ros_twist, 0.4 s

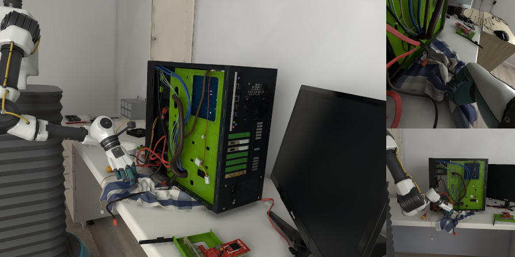R 328 -480 768, 33 1 -94, 3 -100 0, 0, tips 14 35 126, 25 47 124, 6 51 125, -10 43 56, -22 42 51. Camera -17 -1414 1188, 52 83 -21, 85 -52 6

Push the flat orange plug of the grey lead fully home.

twist: {linear: {x: 0.042, y: -0.036, z: 0.001}, angular: {x: -0.01, y: -0.17, z: 0.00}}
gripper: {position: 0.000}
thumb: {thumb_x: 0.000, thumb_y: 0.000, thumb_z: 0.000}
index: {index_x: 0.000, index_y: 0.000, index_z: 0.000}
middle: {middle_x: 0.000, middle_y: 0.000, middle_z: 0.000}
ring: {ring_x: 0.000, ring_y: 0.000, ring_z: 0.000}
little: {little_x: 0.000, little_y: 0.000, little_z: 0.000}
